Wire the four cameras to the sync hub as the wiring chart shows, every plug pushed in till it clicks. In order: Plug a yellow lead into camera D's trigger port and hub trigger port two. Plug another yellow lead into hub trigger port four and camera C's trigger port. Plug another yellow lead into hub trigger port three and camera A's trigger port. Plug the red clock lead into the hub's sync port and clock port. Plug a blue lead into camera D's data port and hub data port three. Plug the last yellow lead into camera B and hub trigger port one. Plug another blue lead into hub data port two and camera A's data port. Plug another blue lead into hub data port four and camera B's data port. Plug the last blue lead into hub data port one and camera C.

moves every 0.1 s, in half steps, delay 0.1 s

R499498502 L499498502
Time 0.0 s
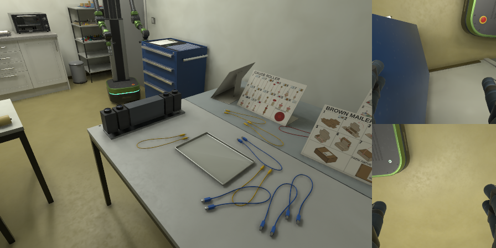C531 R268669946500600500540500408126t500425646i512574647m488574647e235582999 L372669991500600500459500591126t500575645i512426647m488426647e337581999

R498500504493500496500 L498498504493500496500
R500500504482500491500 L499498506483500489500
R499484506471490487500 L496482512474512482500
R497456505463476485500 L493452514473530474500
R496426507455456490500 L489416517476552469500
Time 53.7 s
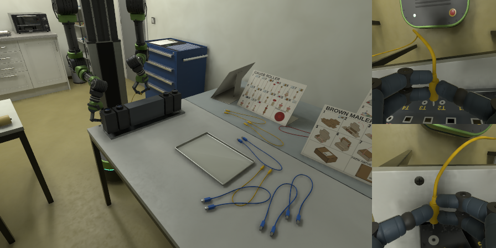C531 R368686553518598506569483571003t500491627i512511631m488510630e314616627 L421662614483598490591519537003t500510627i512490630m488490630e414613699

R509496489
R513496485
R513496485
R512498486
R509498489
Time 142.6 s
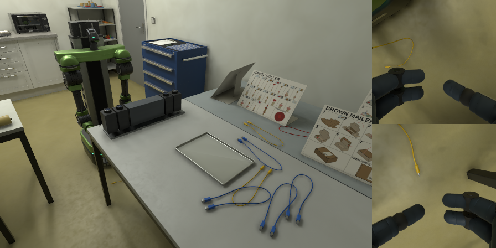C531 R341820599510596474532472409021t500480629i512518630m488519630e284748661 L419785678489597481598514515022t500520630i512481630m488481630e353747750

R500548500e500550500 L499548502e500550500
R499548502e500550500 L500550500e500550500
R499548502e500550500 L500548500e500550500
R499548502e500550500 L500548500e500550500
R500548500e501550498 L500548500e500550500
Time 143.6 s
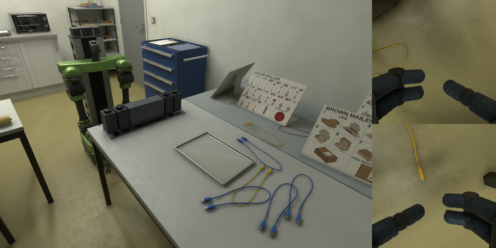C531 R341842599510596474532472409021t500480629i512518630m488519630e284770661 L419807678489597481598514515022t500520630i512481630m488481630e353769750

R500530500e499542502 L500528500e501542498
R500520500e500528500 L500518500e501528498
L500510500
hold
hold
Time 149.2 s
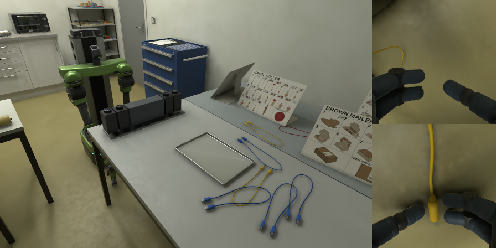C531 R346875600498599489547491412020t500481630i512518630m488518630e305771641 L419814678489597481598514515022t500520630i512481630m488481630e353777750

Rt500505500i500495500m500495500
Rt500505500i500495500m500495500
Rt500505500i500495500m500495500
Rt500499500i500501500m500498500
Rt500501499i500499499m500499499
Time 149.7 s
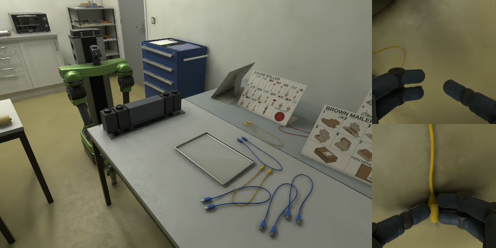C531 R346875600498599489547491412007t500487630i512511631m488511631e305770641 L419814678489597481598514515022t500520630i512481630m488481630e353777750

Rt500503497i500498498m500498498
Rt500503498
Rt500503499
hold
hold
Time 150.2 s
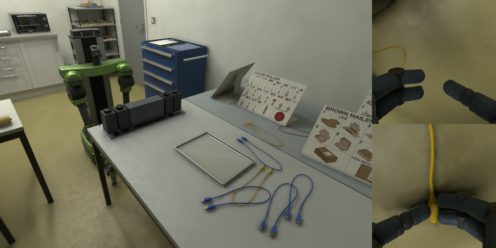C531 R346875600498599489547491412006t500488628i512511630m488511630e305770641 L419814678489597481598514515022t500520630i512481630m488481630e353777750

hold
R499488502
R496474502
R494452501
R494432498498502499500t500503498i500497499m500498499
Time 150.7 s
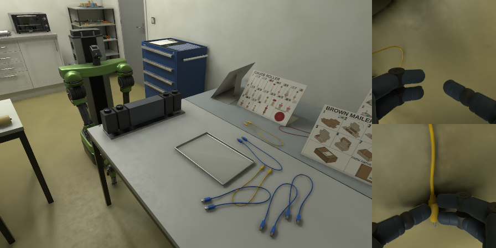C531 R346873600498599489547491412006t500488629i512511630m488511630e304771643 L419814678489597481598514515022t500520630i512481630m488481630e353777750

R488418498492502491500
R482410501483502483500
R478410502476502478500
R478412502475504477500
R479424501478504480500
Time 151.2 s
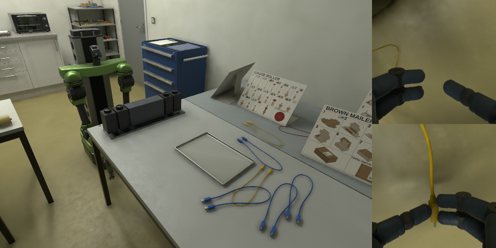C531 R343856599506598481545480413005t500489628i512511630m488511630e291777655 L419814678489597481598514515022t500520630i512481630m488481630e353777750

R483438499483502483500
R490460500488502490500
hold
hold
hold
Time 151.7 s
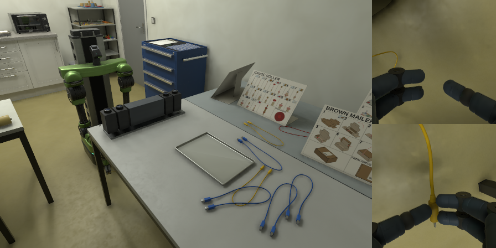C531 R341844599516594469540465415005t500489628i512511630m488511630e281778665 L419814678489597481598514515022t500520630i512481630m488481630e353777750

hold
hold
hold
hold
hold
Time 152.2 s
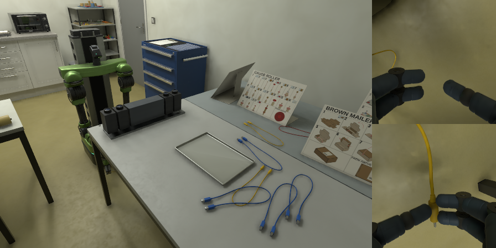C531 R341844599516594469540465415005t500489628i512511630m488511630e281778665 L419814678489597481598514515022t500520630i512481630m488481630e353777750

hold
hold
hold
hold
hold
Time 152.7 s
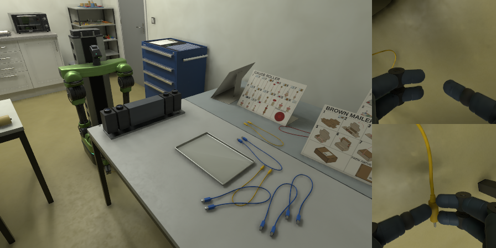C531 R341844599516594469540465415005t500489628i512511630m488511630e281778665 L419814678489597481598514515022t500520630i512481630m488481630e353777750

hold
hold
hold
Rt500502500i500497498
hold
hold
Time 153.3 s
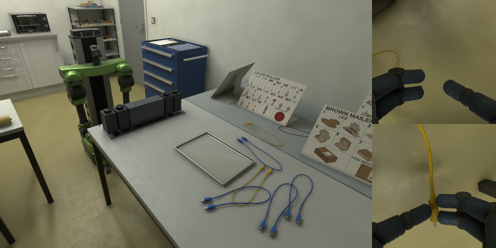C531 R341844599516594469540465415005t500489628i512511630m488511630e281778665 L419814678489597481598514515022t500520630i512481630m488481630e353777750

hold
hold
hold
hold
hold
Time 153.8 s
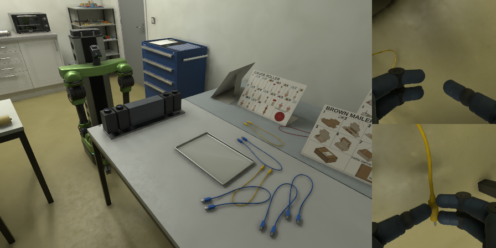C531 R341844599516594469540465415005t500488629i512511630m488511630e281778665 L419814678489597481598514515022t500520630i512481630m488481630e353777750

hold
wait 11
R502514501503498503500
R506532502508498506500
R513560503512498510500
R520580501516498515500
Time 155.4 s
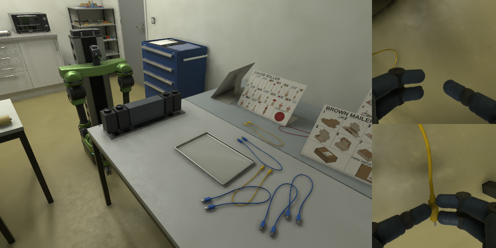C531 R341847599514595471542468415005t500488629i512511630m488511630e282778664 L419814678489597481598514515022t500520630i512481630m488481630e353777750

R524596499519498518500
R525598497519496518500
R521586499519496515500
R514572501516498513500
R506554502511500509500
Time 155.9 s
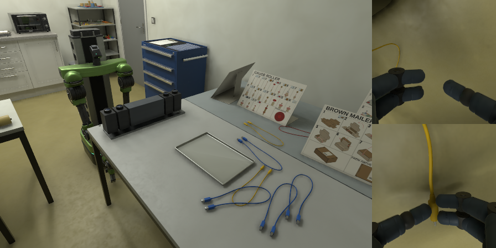C531 R346868599502599485546486413005t500488629i512511630m488511630e296775650 L419814678489597481598514515022t500520630i512481630m488481630e353777750

R502538501508500506500i500497499
Rt500501500i500499500m500499500
R500506500t500499500i500501500m500501500
Rt500498500i500502500m500502500
Rt500496500i500504500m500504500
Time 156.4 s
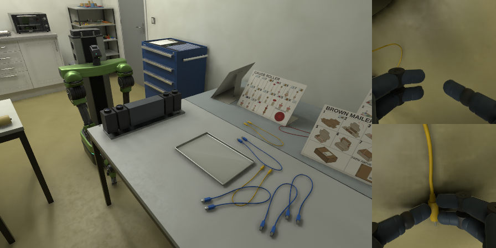C531 R346874600498599489547491412006t500488629i512511630m488511630e304771642 L419814678489597481598514515022t500520630i512481630m488481630e353777750

Rt500495500i500505500m500505500
Rt500494500i500506500m500506500
hold
Rt500497500i500503500
hold
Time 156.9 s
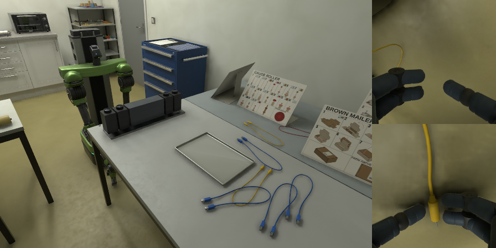C531 R346874600498599489547491412019t500481629i512518630m488518630e304771642 L419814678489597481598514515022t500520630i512481630m488481630e353777750

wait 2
R500496500
R500482500
R500466500
R500470500
hold
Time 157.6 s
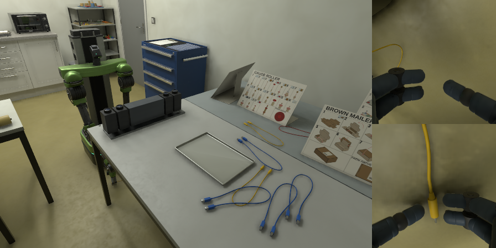C531 R346872600498599489547491412021t500480629i512519630m488518630e303772643 L419814678489597481598514515022t500520630i512481630m488481630e353777750

R500494500
hold
hold
R499484502499490502500 L490504490501504498500
R496466502497480500500 L478512477504508498500
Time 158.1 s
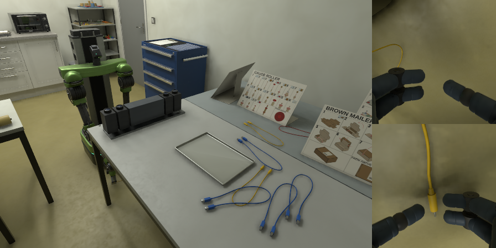C531 R346870600498599489547491412021t500480629i512519630m488518630e302772644 L419814678489597481598514515022t500520630i512481630m488481630e353777750

R491446498491468498500 L461524456505512497500
R484434495485458493500 L448536437507518495500
R469424491478444490500 L436546417508522493500
R453416485473434489500 L427554403509526492500
R437410480475424496500 L419558396510528490500
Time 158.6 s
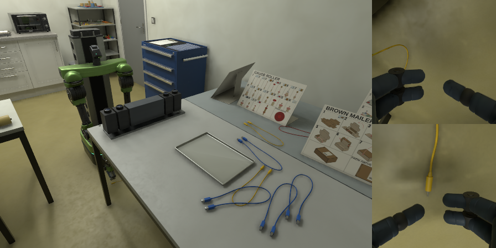C531 R343857598507598480570481432021t500480629i512519630m488518630e293776653 L409821666491599487599510504022t500520630i512481630m488481630e358777749

R425406475479420504500 L416560394510530490500
R422408473487420513500 L413562394510530490500
R420414472493426518500 L415566395510530490500
R427422472499438520500 L417574402508528491500
R433430474503450518500 L424584413506522492500
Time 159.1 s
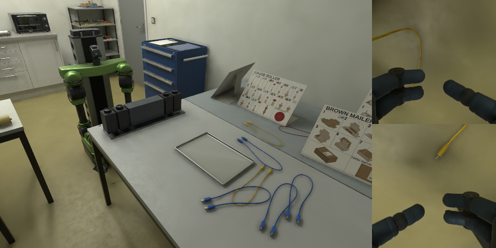C531 R327837593517596477597479484021t500480629i512519630m488518630e279778667 L390835642497600498598503482022t500520630i512481630m488481630e365778735

R444442478504460514500 L440594434502514494500
R454454484504466508500 L454598455
R472470490502478504500 L471594479
L484584495
L493566502499500502500
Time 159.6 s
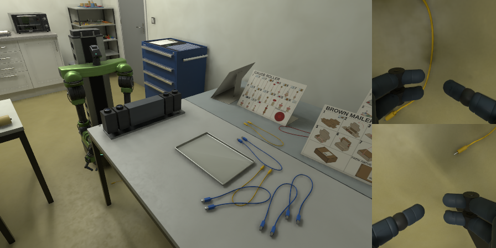C531 R317826589515598484599487510021t500480629i512519630m488518630e277778670 L379856631501600500597499474022t500520630i512481630m488481630e364776719

L496550505
L499528502
L499514502
hold
hold
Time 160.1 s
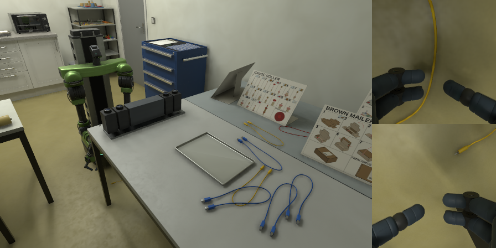C531 R317826589515598484599487510021t500480629i512519630m488518630e277778670 L378865631500600500597500474022t500520630i512481630m488481630e364776715

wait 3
L503498500
hold
hold
L501498498
hold
hold
L497508500500500503500
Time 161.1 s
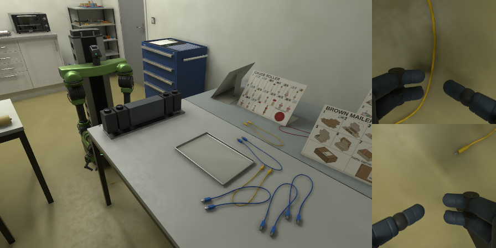C531 R317826589515598484599487510021t500480629i512519630m488518630e277778670 L378865631500600500597500474022t500520630i512481630m488481630e364776715

L496510499
hold
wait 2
Lt500495499i500504500m500504500
Lt500494499i500505500m500505500
hold
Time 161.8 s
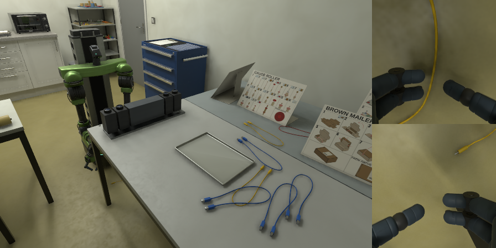C531 R317826589515598484599487510021t500480629i512519630m488518630e277778670 L378866631499600500597501474020t500519630i512481630m488481630e364776714

Lt500495500i500505500m500505500
Lt500495500i500505500m500505500
Li500505500m500505500
Lt500495500i500505500m500505500
Lt500495500i500505500m500505500
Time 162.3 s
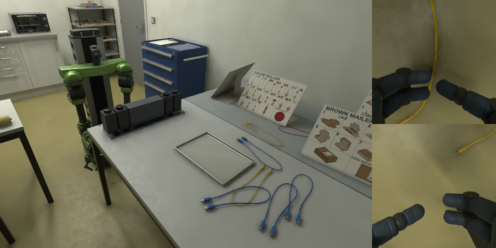C531 R317826589515598484599487510021t500480629i512519630m488518630e277778670 L378866631499600500597501474005t500511629i512489631m488489631e364776714

Li500505500m500505500
L500496500t500499500i500501500m500501500
L499488502t500496497i500503498m500503498
L499474502t500493495i500505497m500505497
L500452500t500491494i500507496m500507496
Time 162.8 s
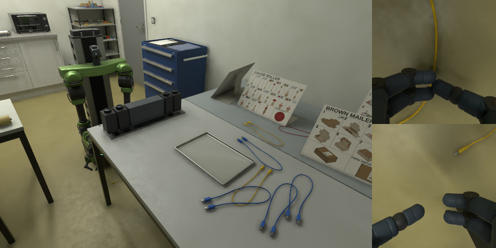C531 R317826589515598484599487510021t500480629i512519630m488518630e277778670 L378865631499600500597501474000t500506629i512494630m488494630e364776715

L501432498t500494496i500505497m500505497
L504412495t500499500i500502500m500502500
L505400494t500501502i500500501m500500501
L505392494
L505390494
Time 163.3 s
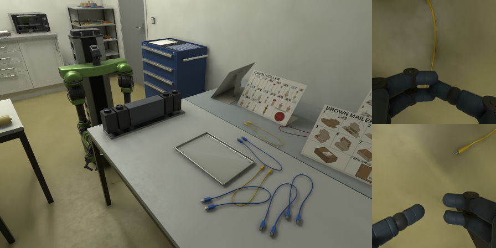C531 R317826589515598484599487510021t500480629i512519630m488518630e277778670 L378850630499600500597501474000t500504628i512496630m488496630e364777719

L505396494
L505406497
L504422498
L501436498
L501460498
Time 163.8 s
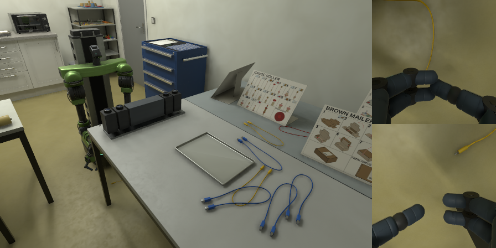C531 R317826589515598484599487510021t500480629i512519630m488518630e277778670 L379828629499600500597501474000t500504629i512495630m488495630e364777720

hold
hold
hold
hold
hold
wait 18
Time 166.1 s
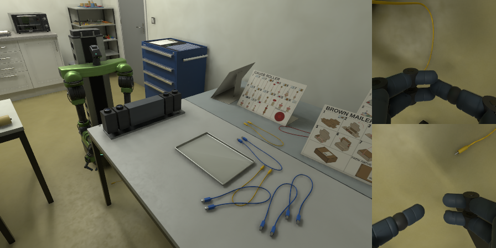C531 R317826589515598484599487510021t500480629i512519630m488518630e277778670 L379824629499600500597501474000t500504629i512495630m488495630e364777719

hold
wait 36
R499492502 L500492500
R499478502e499482502 L500478500e500482500
R500462500e500464500 L500462500e500464500
R500454500e500450500 L500452500e500450500
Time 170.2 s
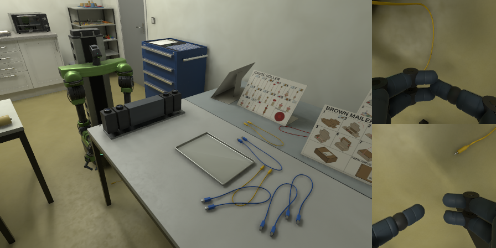C531 R317824589515598484599487510021t500480629i512519630m488518630e277778670 L379821629499600500597501474000t500504629i512495630m488495630e364776719

R500458500e500452500 L499458502e500452500
R500472500e500468500 L499472502e500468500
hold
hold
hold
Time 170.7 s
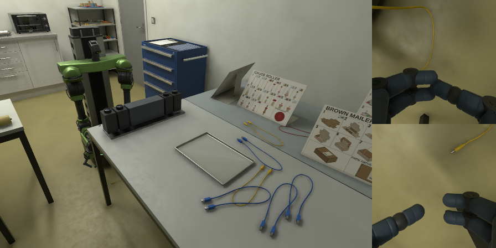C531 R317818589515598484599487510021t500480629i512519630m488518630e277769670 L379815629499600500597501474000t500504629i512495630m488495630e364768719

L500498500
hold
L499510502t500501500i500499500m500499500
L497526503500498500500t500508500i500493500m500493500
L496554505502496501500t500513501i500489500m500489500
L496582502500494503500t500514501i500487500m500487500
L497610500500494503500
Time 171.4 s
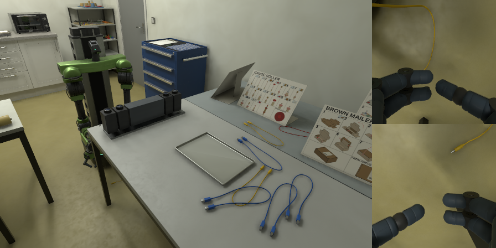C531 R317818589515598484599487510021t500480629i512519630m488518630e277769670 L379821629498600501597502475008t500513629i512488630m488488630e364768720

L497632500499492504500
L497640503499490504500
L496636505499490504500
L495620503499492504500
L495602503500494503500
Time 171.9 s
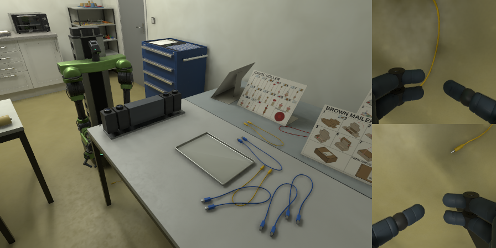C531 R317818589515598484599487510021t500480629i512519630m488518630e277769670 L378850630495600501598505482022t500520630i512481631m488481631e364767715

L497580503499494502500
L497562503499496502500
L499540502
L500520500499498502500
hold
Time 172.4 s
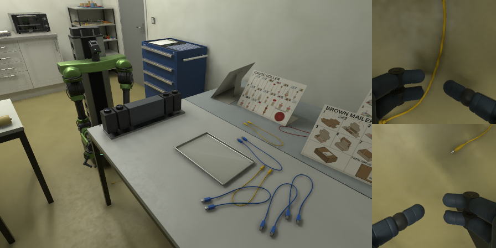C531 R317818589515598484599487510021t500480629i512519630m488518630e277769670 L377865630494600501599507485022t500520630i512481631m488481631e364764706

hold
hold
L497508500
L496520502
L496532502500502500500
L497540500
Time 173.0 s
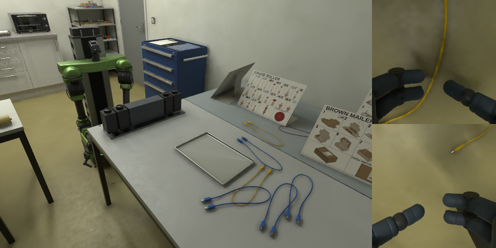C531 R317818589515598484599487510021t500480629i512519630m488518630e277769670 L377867630493600501599507486022t500520630i512481631m488481631e364764705

L500536500
L501528498500500500500
hold
hold
L500502500
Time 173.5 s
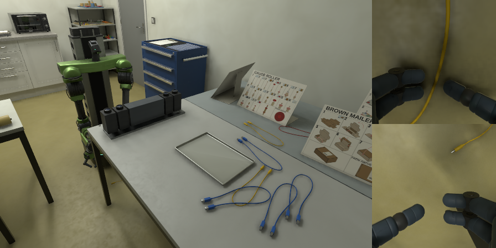C531 R317818589515598484599487510021t500480629i512519630m488518630e277769670 L377875630493600501599507485021t500519629i512481631m488481631e364760696

hold
hold
Lt500497501i500504500m500504500
Lt500496501i500505500m500505500
Li500505500m500505500
Lt500495500i500505500m500505500
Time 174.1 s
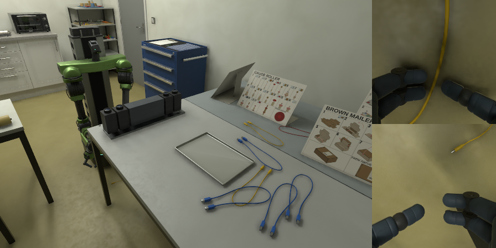C531 R317818589515598484599487510021t500480629i512519630m488518630e277769670 L377875630493600501599507485015t500516629i512484631m488484631e364760696

Lt500495500i500505500m500505500
Lt500495500i500505500m500505500
Lt500496500i500505500m500505500
Lt500496501i500505500m500505500
Lt500496501i500505500m500505500
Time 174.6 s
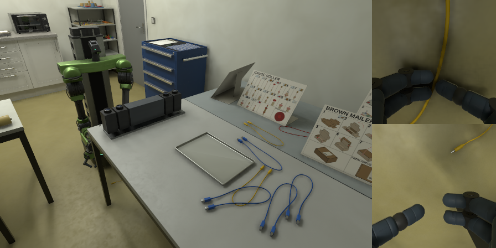C531 R317818589515598484599487510021t500480629i512519630m488518630e277769670 L377875630493600501599507485002t500510629i512491631m488491631e364760696

Lt500496501i500505500m500505500
Lt500495500i500505500m500505500
Lt500495500i500505500m500506500
Lt500496499i500503499m500503499
Lt500495496i500504497m500505497
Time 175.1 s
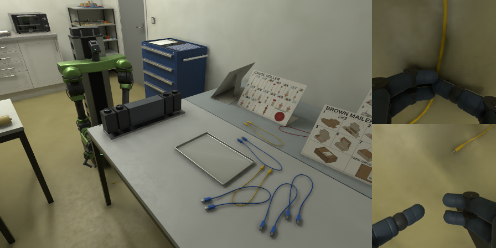C531 R317818589515598484599487510021t500480629i512519630m488518630e277769670 L377875630493600501599507485000t500506631i512495632m488495632e364760696

Lt500491493i500508495m500508495
Lt500488492i500510494m500510494
hold
Li500509495
hold
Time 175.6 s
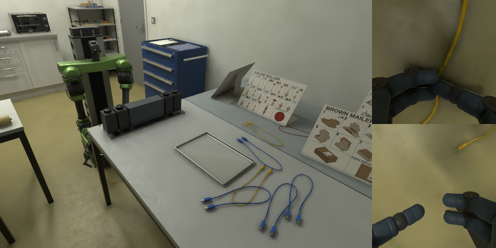C531 R317818589515598484599487510021t500480629i512519630m488518630e277769670 L377875630493600501599507485000t500505630i512496631m488496631e364760696

hold
hold
hold
hold
L499488502
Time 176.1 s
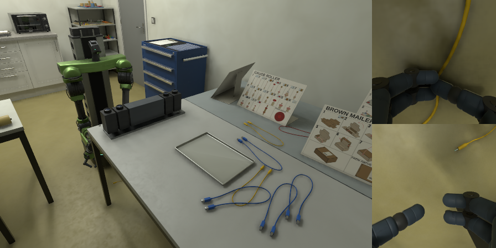C531 R317818589515598484599487510021t500480629i512519630m488518630e277769670 L377875630493600501599507485000t500505630i512496631m488496631e364760696

L499472502
L500446500
L503422500
L510400500
L516386503
